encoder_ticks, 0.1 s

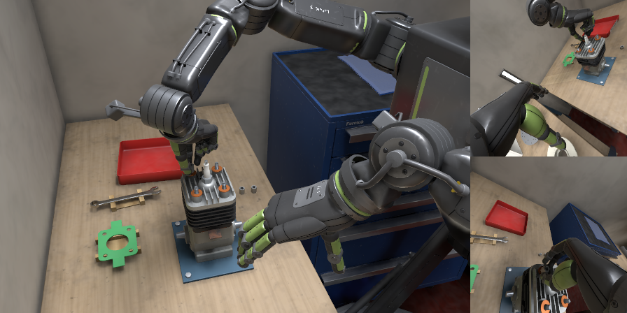R joints 110 19 -125 73 111 -110 169, 493 -231 207, -4 -5 -100, -59 -81 6, 16, tips 15 31 124, 24 63 126, 6 63 125, -10 40 66, -21 39 59. L joints 101 51 -87 118 83 -65 33, 452 112 276, 0 0 -100, -78 62 0, 96, tips 15 12 123, 21 -106 124, 4 -106 125, -13 -107 122, -28 -104 102. Torso joints 432. Base. Camera 667 438 706, -31 -76 -57, -93 38 0
3304,2262,620,2879,3310,795,3973,16,15,31,124,24,63,126,6,63,125,-10,40,66,-21,39,59,3200,2624,1058,3393,2987,1309,2424,96,15,12,123,21,-106,124,4,-106,125,-13,-107,122,-28,-104,102,432,0,0,2048

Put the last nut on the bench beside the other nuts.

3304,2263,621,2882,3305,798,3967,8,15,35,125,24,57,126,6,59,126,-10,41,65,-21,39,59,3200,2623,1058,3392,2987,1309,2424,96,15,12,123,21,-106,124,4,-106,125,-13,-107,122,-28,-104,102,432,0,0,2048
